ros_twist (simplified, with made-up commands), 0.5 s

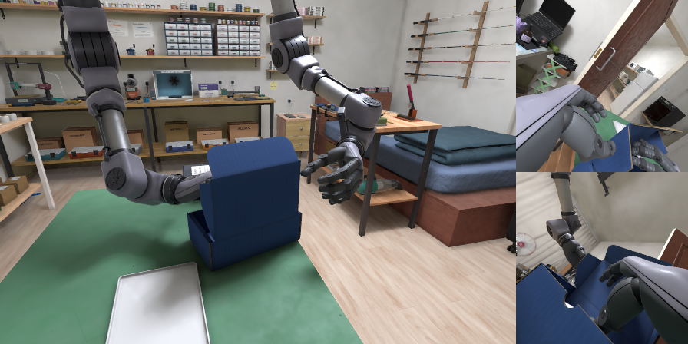R 324 0 83, 65 53 -54, 34 43 84, 70, tips 17 10 123, 25 95 126, 5 95 125, -15 96 122, -38 94 107. L 387 125 145, -10 -96 -26, -100 9 2, 42, tips 15 -18 125, 23 -75 125, 5 -75 125, -13 -76 122, -34 -76 109. Base. Camera 779 -232 358, -81 46 -36, 50 87 0

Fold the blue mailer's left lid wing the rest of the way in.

right_twist: {linear: {x: 0.000, y: 0.000, z: 0.000}, angular: {x: 0.00, y: 0.00, z: 0.00}}
right_gripper: {position: 0.093}
right_thumb: {thumb_x: -0.002, thumb_y: 0.000, thumb_z: 0.000}
right_index: {index_x: 0.000, index_y: 0.000, index_z: 0.000}
right_middle: {middle_x: 0.000, middle_y: 0.000, middle_z: 0.000}
right_ring: {ring_x: 0.000, ring_y: 0.000, ring_z: 0.000}
right_little: {little_x: 0.000, little_y: 0.000, little_z: 0.000}
left_twist: {linear: {x: -0.025, y: -0.052, z: -0.019}, angular: {x: -0.01, y: -0.07, z: 0.01}}
left_gripper: {position: 0.042}
left_thumb: {thumb_x: 0.000, thumb_y: 0.000, thumb_z: 0.000}
left_index: {index_x: 0.000, index_y: 0.000, index_z: 0.000}
left_middle: {middle_x: 0.000, middle_y: 0.000, middle_z: 0.000}
left_ring: {ring_x: 0.000, ring_y: 0.000, ring_z: 0.000}
left_little: {little_x: 0.000, little_y: 0.000, little_z: 0.000}
cmd_vel: {linear: {x: 0.000, y: 0.000}, angular: {z: 0.000}}
